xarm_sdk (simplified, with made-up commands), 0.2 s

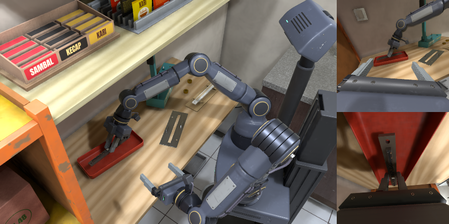R 616 169 48, 25 51 -82, -90 44 0, 21. L 365 296 153, 81 -58 -13, -59 -76 -27, 110. Base. Camera 176 830 998, 20 -69 -70, -96 -28 0
right.set_servo_cartesian([616.3, 168.9, 48.0, -179.7, 35.0, -115.6])
right.set_gripper_position(163)
left.set_servo_cartesian([364.7, 295.6, 152.9, -115.6, -72.3, -100.9])
left.set_gripper_position(850)
base.move(0.0, 0.0, 0.0)

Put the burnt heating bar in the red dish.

right.set_servo_cartesian([616.9, 167.9, 30.0, -179.7, 35.0, -115.6])
right.set_gripper_position(126)
left.set_servo_cartesian([364.9, 295.7, 152.8, -115.5, -72.2, -101.1])
